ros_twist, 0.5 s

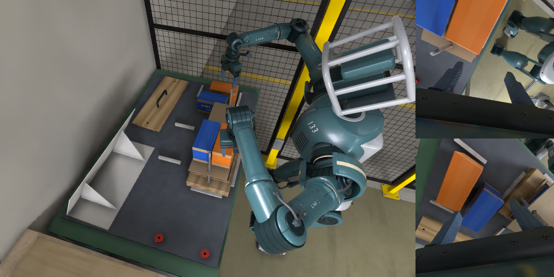R 479 -309 214, 4 2 -100, -74 68 -1, 90. L 346 169 298, -5 -13 -99, -96 -26 8, 78. Base. Camera 323 648 985, 16 -59 -79, -96 -28 1

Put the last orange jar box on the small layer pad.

right_twist: {linear: {x: 0.074, y: -0.078, z: -0.017}, angular: {x: 0.00, y: 0.03, z: -0.69}}
right_gripper: {position: 0.090}
left_twist: {linear: {x: -0.007, y: 0.013, z: -0.001}, angular: {x: 0.00, y: -0.01, z: 0.00}}
left_gripper: {position: 0.078}
cmd_vel: {linear: {x: 0.000, y: 0.000}, angular: {z: 0.000}}
